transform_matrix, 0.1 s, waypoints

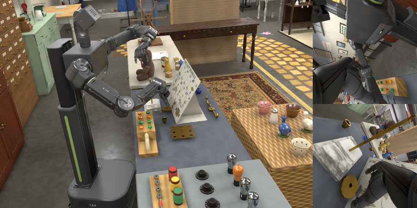R 488 110 70, 33 9 -94, -26 97 0, 51, tips 13 -4 104, 13 83 105, 5 36 62, -8 33 56, -18 33 50. L 356 95 352, 20 -45 -87, 66 72 -22, 51, tips 13 4 104, 12 -83 105, 6 -37 62, -8 -34 55, -18 -32 50. Base. Camera 779 -1612 961, -18 87 -46, 98 17 -7
right matrix: -0.908 -0.262 0.327 0.488 -0.247 0.965 0.088 0.110 -0.338 -0.001 -0.941 0.070; gripper: 0.051; thumb: 0.013 -0.004 0.104; index: 0.013 0.083 0.105; middle: 0.005 0.036 0.062; ring: -0.008 0.033 0.056; little: -0.018 0.033 0.050
left matrix: -0.725 0.658 0.204 0.356 0.527 0.719 -0.453 0.095 -0.445 -0.221 -0.868 0.352; gripper: 0.051; thumb: 0.013 0.004 0.104; index: 0.012 -0.083 0.105; middle: 0.006 -0.037 0.062; ring: -0.008 -0.034 0.055; little: -0.018 -0.032 0.050
base: 0.000 0.000 0.000

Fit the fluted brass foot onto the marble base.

right matrix: -0.909 -0.258 0.328 0.488 -0.243 0.966 0.086 0.110 -0.339 -0.001 -0.941 0.067; index: 0.013 0.082 0.106; little: -0.018 0.033 0.051
left matrix: -0.725 0.658 0.203 0.356 0.526 0.720 -0.453 0.096 -0.444 -0.221 -0.868 0.352; ring: -0.008 -0.033 0.055; little: -0.017 -0.033 0.049
